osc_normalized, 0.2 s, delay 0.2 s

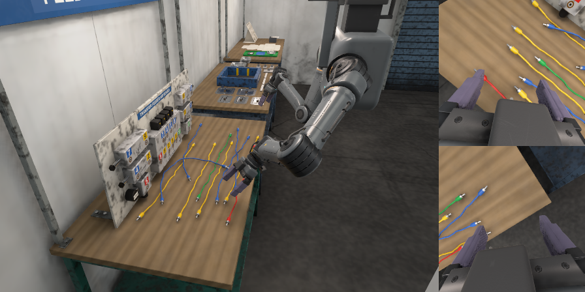R 362 -536 188, 38 -6 -92, -39 -92 -10, 94. L 426 285 130, 62 31 -72, 49 -87 5, 94. Base. Camera 240 1240 871, 20 -85 -49, -97 -22 -2

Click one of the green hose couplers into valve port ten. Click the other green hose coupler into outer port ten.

[0.000, 0.000, 0.000, 0.000, 0.000, 0.000, -1.00, 0.000, 0.000, 0.000, 0.000, 0.000, 0.000, -1.00, 0.348, -0.021, 0.000]
